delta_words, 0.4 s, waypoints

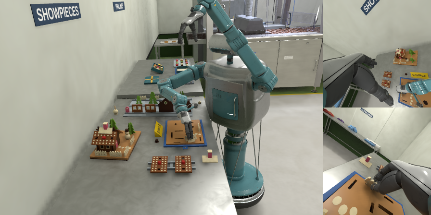R 113 669 1168, 16 93 -33, -4 -33 -94, 1, tips 15 39 125, 21 55 125, 4 55 125. L 121 188 1287, -4 100 -4, 75 6 66, 96, tips 15 12 123, 21 -106 124, 4 -106 125. Base. Camera 711, -2 39 92, 100 6 0

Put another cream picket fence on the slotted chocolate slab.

R right 4 down 3 near 6 tipaway 10 cw 2 tipleft 6 close 1t501512495i499492497m500496498 L right 1 up 1 tipaway 0 B500500500
